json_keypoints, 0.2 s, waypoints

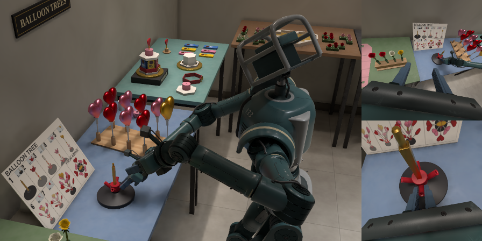R 616 44 68, 63 9 -77, 15 -99 0, 14. L 402 423 483, 72 -32 -62, -41 -91 0, 55. Base. Camera 49 1350 1217, 20 -84 -51, -97 -24 1
{"right": {"points": [539.6, 32.8, 160.5, 613.1, 60.8, 68.4, 618.1, 27.2, 68.4]}, "left": {"points": [316.2, 461.5, 557.8, 386.7, 388.9, 483.2, 417.3, 457.9, 483.2]}, "base": [0.0, 0.0, 0.000]}

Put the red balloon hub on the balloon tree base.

{"right": {"points": [539.6, 32.7, 160.4, 611.4, 72.7, 68.3, 620.0, 15.3, 68.3]}, "base": [0.0, -0.1, 0.000]}
